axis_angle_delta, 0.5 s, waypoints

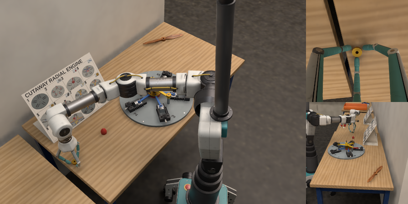R 668 106 14, 0 0 -100, -93 -36 0, 35, tips 0 -24 199, 21 12 200, -21 12 200. Base. Camera 154 799 1346, 11 -64 -76, -99 -17 -1

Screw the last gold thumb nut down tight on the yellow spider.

rotation: -0.03 0.10 -0.99 0.1; gripper: 0.9; thumb: 0.0 0.9 -0.1; index: -0.9 -0.6 -0.2; middle: 1.0 -0.6 -0.2
base: 0.0 0.0 0.0
